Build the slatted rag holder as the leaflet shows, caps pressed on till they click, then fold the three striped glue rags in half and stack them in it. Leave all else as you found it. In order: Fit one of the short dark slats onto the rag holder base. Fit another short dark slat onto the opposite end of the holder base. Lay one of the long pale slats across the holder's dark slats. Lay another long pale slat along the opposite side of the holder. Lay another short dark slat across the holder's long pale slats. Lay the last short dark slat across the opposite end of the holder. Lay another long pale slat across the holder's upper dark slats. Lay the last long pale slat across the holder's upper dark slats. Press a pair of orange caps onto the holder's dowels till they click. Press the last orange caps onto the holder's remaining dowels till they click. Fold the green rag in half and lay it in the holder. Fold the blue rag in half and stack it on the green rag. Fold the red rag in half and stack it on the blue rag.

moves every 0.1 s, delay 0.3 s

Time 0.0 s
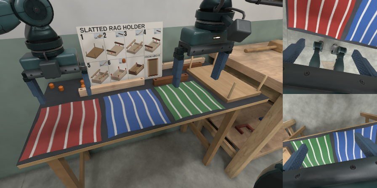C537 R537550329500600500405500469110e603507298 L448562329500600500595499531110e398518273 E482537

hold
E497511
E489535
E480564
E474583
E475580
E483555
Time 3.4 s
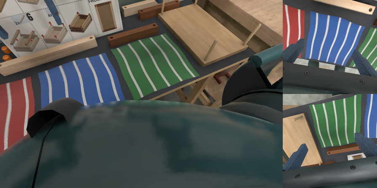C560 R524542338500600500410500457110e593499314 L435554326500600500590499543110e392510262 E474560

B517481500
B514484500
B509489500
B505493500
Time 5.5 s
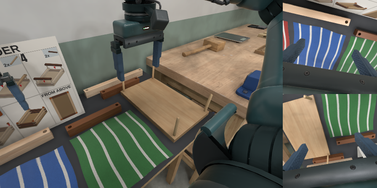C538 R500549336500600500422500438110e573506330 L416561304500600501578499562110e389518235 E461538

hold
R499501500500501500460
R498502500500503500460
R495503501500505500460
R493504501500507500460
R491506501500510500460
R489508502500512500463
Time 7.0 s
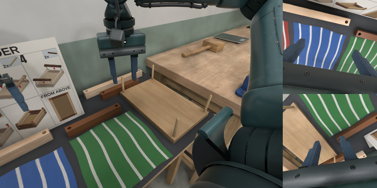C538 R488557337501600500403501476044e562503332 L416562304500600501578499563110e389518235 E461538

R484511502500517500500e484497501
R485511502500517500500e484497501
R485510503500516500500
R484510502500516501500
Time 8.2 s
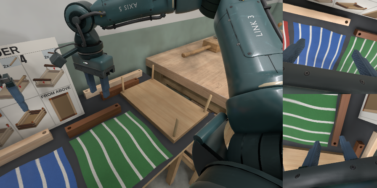C538 R467571340500600499414501552044e539502335 L416562304500600501578499563110e389518235 E461538

R487529502500514500500e485517507
R490532502500511500500e487518507
R494528501500506500500
R497523500501502501500
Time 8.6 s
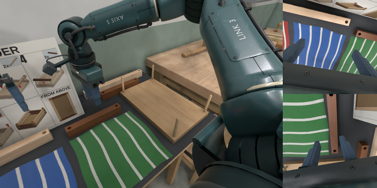C538 R460580341500600499431501572044e531505336 L416562304500600501578499563110e389518235 E461538

R500516500501501501500
R501509500
R500504500
hold
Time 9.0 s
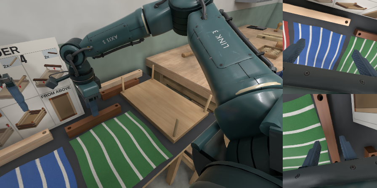C538 R457592342500600500439500579044e527511338 L416562304500600501578499563110e389518235 E461538

hold
hold
R500503500
R500506500
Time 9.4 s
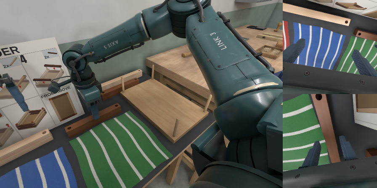C538 R457595342500600500439500579044e526513339 L416562304500600501578499563110e389518235 E461538

R500512500500500499500
R500515501e498515505
R500512501e499514505
R501508501e500508503
R500503500500500500500e499503501
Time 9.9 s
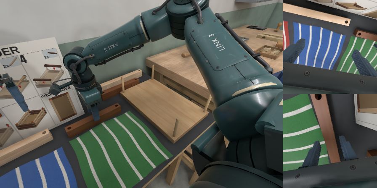C538 R457598342500600500439500579044e525514339 L416562304500600501578499563110e389518235 E461538

R500501500
hold
hold
R500500500500500500473
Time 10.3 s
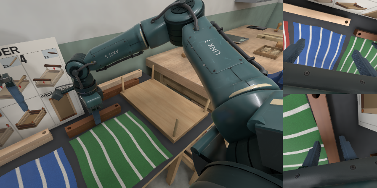C538 R457602342501600500439500579044e525518341 L416561304500600501578499563110e389518235 E461538

hold
hold
hold
hold
hold
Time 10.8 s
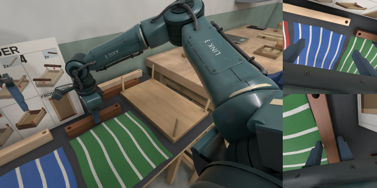C538 R457602342501600500439501579031e525518341 L416562304500600501578499563110e389518235 E461538

hold
R500500500500500500490
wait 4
R500497500
R500493500
R500487500
R500481500
R500474500
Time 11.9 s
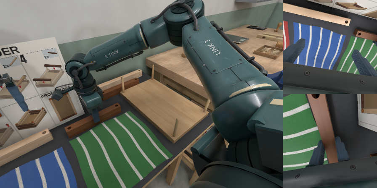C538 R457601342501600500439501579025e525518341 L416562304500600501578499563110e389518235 E461538

R500468500
R501462502
R504459506e508483494
R511464515e513486496
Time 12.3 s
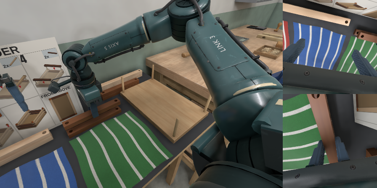C538 R457593342501600500439500579025e527515340 L416562304500600501578499563110e389518235 E461538

R518472526e518493499
R523485533
R526495538
R527500538
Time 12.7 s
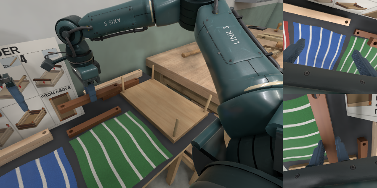C538 R459576346501600500439500579025e532508338 L416562304500600501578499563110e389518235 E461538

R527500538
R527500538501499500500
R527500539e512505502
R527499539e508504501
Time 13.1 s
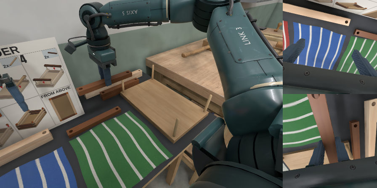C538 R469572359501600499439501579025e541510339 L416562304500600501578499563110e389518235 E461538

R526499538
R526500537
R524500535
R521501531
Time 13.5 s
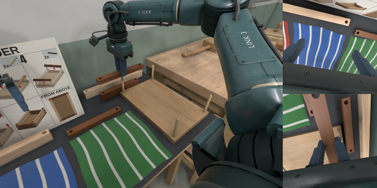C538 R483572378501600500439501579025e546513341 L416562304500600501578499563110e389518235 E461538

R518503525
R513508518
R507512511
R503511505
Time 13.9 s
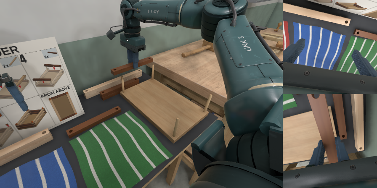C538 R494572393501600499439501579025e547517342 L416561304500600501578499563110e389518235 E461538

R501507501
R500503500
hold
hold
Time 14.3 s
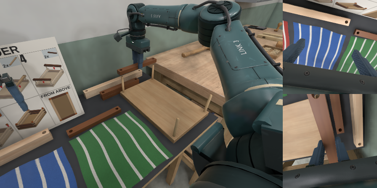C538 R498577399501600500439501579025e546520343 L416561304500600501578499563110e389518235 E461538

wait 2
R500501499
R501503498
R502504498
R502505498
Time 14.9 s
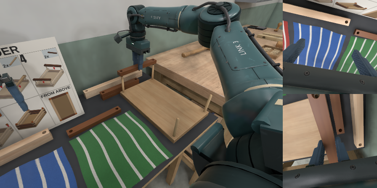C538 R498578399501600500439501579025e546520343 L416561304500600501578499563110e389518235 E461538

R501505499
R500505500
R500505500
R500505500
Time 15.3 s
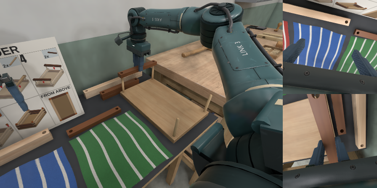C538 R498580398501600500439501579025e548521343 L416561304500600501578499563110e389518235 E461538

R500505500
R500505500
hold
hold
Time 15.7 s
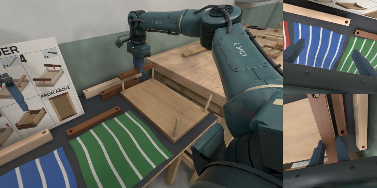C538 R498582398501600500439501579025e548522343 L416561304500600501578499563110e389518235 E461538

hold
R500503500
R500507500
R500513500
R499518500
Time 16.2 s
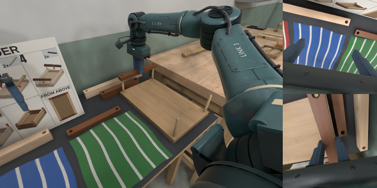C538 R499583398501600500439501579025e548522343 L416561304500600501578499563110e389518235 E461538

R499521500
R500522500
R500518500500499501500
R500514500
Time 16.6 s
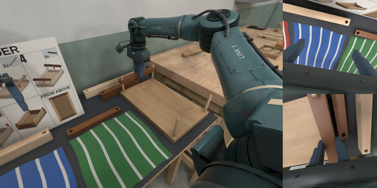C538 R498589398501600500439501579025e548524344 L416561304500600501578499563110e389518235 E461538

R500512500
R500510500
R500508500
R500507500
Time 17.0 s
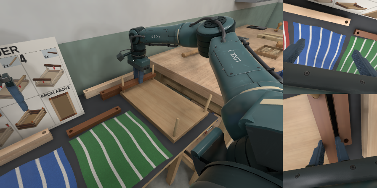C538 R498597398500600500438500578025e548528345 L416561304500600501578499563110e389518235 E461538

hold
hold
hold
R500500500499500500510
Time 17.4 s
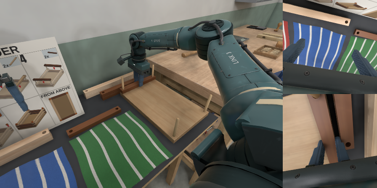C538 R498601398500600500438500578025e548530345 L416561304500600501578499563110e389518235 E461538

R500500500499500500504
hold
hold
hold
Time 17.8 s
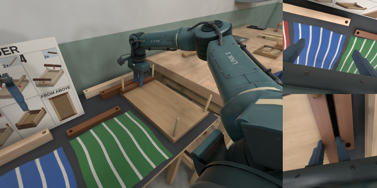C538 R498601398500600499438501578031e548530345 L416561304500600501578499563110e389518235 E461538

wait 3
R500497500
R500492500
R500485500
R500479500501500500511
R500474500
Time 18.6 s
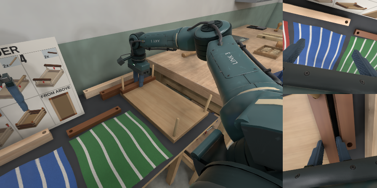C538 R498601398500600499438501578029e547530345 L416561304500600501578499563110e389518235 E461538

R500468500
R499462499
R496458495
R487468482
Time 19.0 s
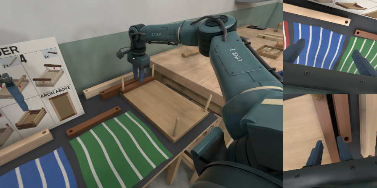C538 R498592398500600500438500578038e549526344 L416561304500600501578499563110e389518235 E461538

R478483469
R474494462499501499500
R473501460
R471504459e494492498
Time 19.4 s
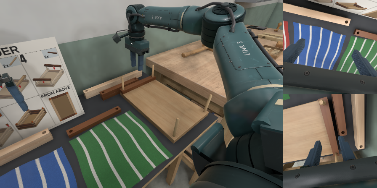C538 R495576395500600500438500578040e549520343 L416561304500600501578499563110e389518235 E461538

R471504460500500500500e491491498
R471503460e488493498
R472503460e485494498
R472503460500501500500
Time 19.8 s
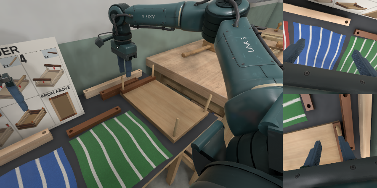C538 R485575380501600500439501579040e548516342 L416561304500600500578499563110e389518235 E461538

R471504459
R472508461
R474514463499500500500
R480526472
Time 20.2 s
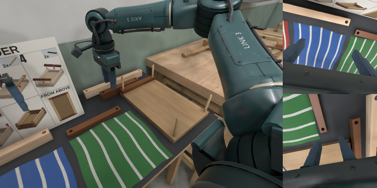C538 R472576362501600500439500579040e541513341 L416561304500600500578499563110e389518235 E461538

R487536482e483508501
R494538492
R498534497
R500528500
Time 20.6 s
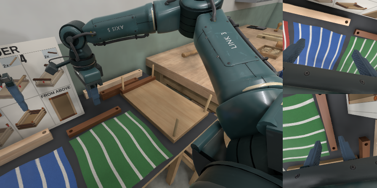C538 R459583344501600500439500580040e531514340 L416561304500600501578499563110e389518235 E461538

R500522501
R500518501
R501515500
R501512500
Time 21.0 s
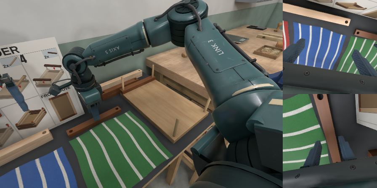C538 R457598342501600500439501580040e527519341 L416561304500600501578499563110e389518235 E461538

R500508500
hold
R500501500
hold
